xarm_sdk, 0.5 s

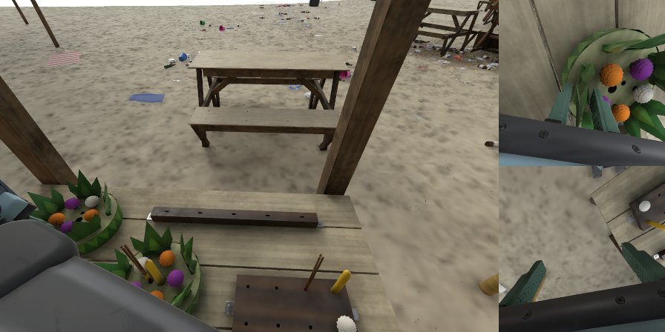R 325 -327 336, 0 0 -100, 0 100 0, 110. L 221 619 81, 30 0 -95, 95 -7 30, 28. Base. Head 23 42. Camera 155 32 566, 68 29 -67, 39 -92 0
right.set_servo_cartesian([324.8, -327.0, 335.9, 179.9, 0.1, -180.0])
right.set_gripper_position(850)
left.set_servo_cartesian([220.8, 619.4, 81.0, 162.3, -1.0, 86.0])
left.set_gripper_position(214)
base.move(0.0, 0.0, 0.0)
head.move(22.7, 42.1)

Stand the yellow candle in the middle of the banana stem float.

right.set_servo_cartesian([325.1, -326.8, 335.6, 179.9, 0.1, -180.0])
left.set_servo_cartesian([201.9, 616.9, 147.6, 162.5, -0.9, 85.8])
base.move(0.0, 0.1, 0.0)
